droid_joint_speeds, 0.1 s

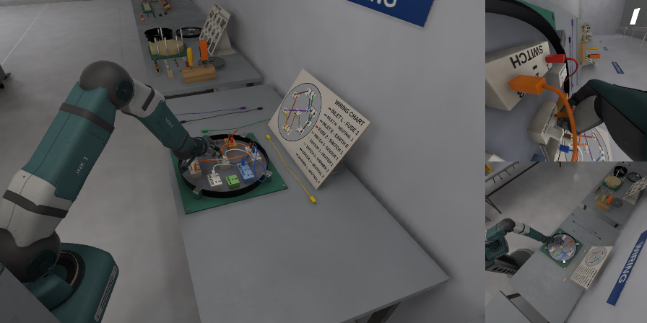R joints 25 48 104 -31 -56, 653 -297 66, 26 -67 -69, 95 29 8, 0, tips 13 37 123, 17 58 125, 6 45 63. Torso joints 625. Base. Camera -225 -399 766, 76 1 -65, 2 -100 0

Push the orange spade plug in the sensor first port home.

[0.02, 0.07, 0.03, -0.24, 0.19, 1.00, 0.011, -0.001, -0.002, 0.000, 0.000, 0.000, 0.000, 0.000, 0.000, 0.000, 0.000, 0.000, 0.00]
